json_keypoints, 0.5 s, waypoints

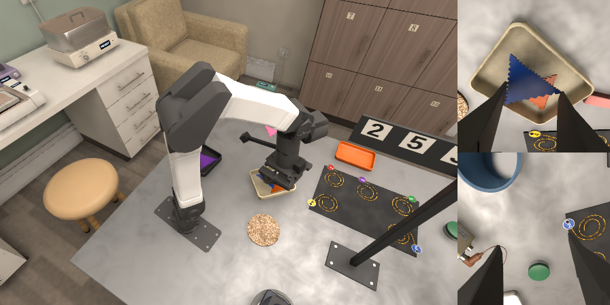R 307 -299 127, -1 1 -100, -4 100 1, 75. L 310 174 43, -2 -14 -99, 99 -17 1, 59. Camera -98 44 640, 52 37 -77, 58 -82 0
{"right": {"points": [307.7, -299.9, 247.2, 308.9, -346.2, 126.8, 305.1, -251.2, 127.7]}, "left": {"points": [312.1, 190.4, 162.2, 349.0, 167.2, 43.6, 271.3, 180.6, 43.0]}}

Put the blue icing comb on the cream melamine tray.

{"right": {"points": [307.7, -300.1, 247.3, 308.9, -346.3, 126.8, 305.2, -251.4, 127.7]}, "left": {"points": [311.2, 202.5, 139.5, 348.5, 179.3, 21.2, 271.6, 192.4, 20.1]}}
